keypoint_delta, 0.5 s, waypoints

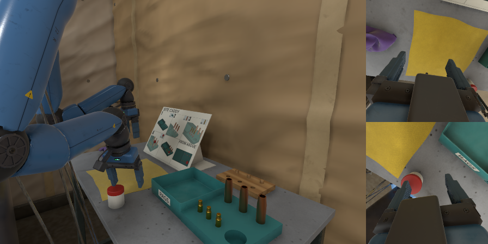R -181 311 619, 7 96 28, 99 -2 -15, 80. L -246 228 948, 7 100 5, 61 0 -79, 94. Base. Camera 399, 0 18 98, 100 0 0

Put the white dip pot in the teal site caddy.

R469499512485500481487503511 L500500500 B500500500
